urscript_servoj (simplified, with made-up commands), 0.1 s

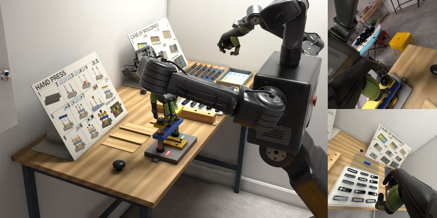R joints 109 98 -77 129 80 -92 48, 345 -423 233, 0 1 -100, 94 -34 0, 15, tips 17 26 106, 17 68 108, 7 44 74, -10 40 66, -21 39 60. L joints 108 22 -108 86 130 -111 -142, 404 135 154, 0 -1 -100, 92 -40 1, 40, tips 16 -19 125, 24 -74 125, 7 -74 125, -10 -42 60, -22 -40 54. Torso joints 342. Base. Camera -162 1338 828, 38 -82 -43, -90 -43 2
right: servoj([1.8986, 1.7066, -1.3448, 2.2518, 1.3876, -1.6046, 0.8385])
right: rq_move(215)
right: set_thumb([0.017, 0.026, 0.106])
right: set_index([0.017, 0.068, 0.108])
right: set_middle([0.007, 0.044, 0.074])
right: set_ring([-0.010, 0.040, 0.066])
right: set_little([-0.021, 0.039, 0.060])
left: servoj([1.8917, 0.3907, -1.8788, 1.4954, 2.2708, -1.9322, -2.4730])
left: rq_move(148)
left: set_thumb([0.016, -0.019, 0.125])
left: set_index([0.024, -0.074, 0.125])
left: set_middle([0.007, -0.074, 0.125])
left: set_ring([-0.010, -0.042, 0.060])
left: set_little([-0.022, -0.040, 0.054])
set_torso([0.342])
set_base([0.000, 0.000, 0.0000])

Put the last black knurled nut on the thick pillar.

right: rq_move(216)
right: set_thumb([0.017, 0.026, 0.107])
left: servoj([1.8944, 0.3890, -1.8764, 1.4942, 2.2705, -1.9397, -2.4787])
left: rq_move(153)
left: set_thumb([0.016, -0.019, 0.124])
left: set_index([0.024, -0.073, 0.125])
left: set_middle([0.006, -0.073, 0.125])
left: set_ring([-0.010, -0.041, 0.063])
left: set_little([-0.021, -0.040, 0.057])
